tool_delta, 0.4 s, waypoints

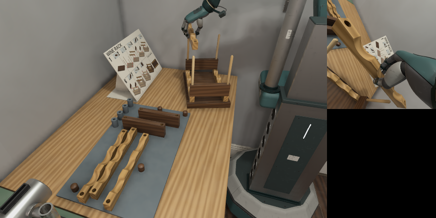R 125 322 1028, -6 96 26, -100 -6 -1, 18, tips 15 27 124, 21 61 125, 4 61 126. Base. Camera 1403, -2 60 80, 100 3 0

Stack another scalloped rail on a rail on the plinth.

R505499519500501501485t502524492i499486495m501491497 B500500500
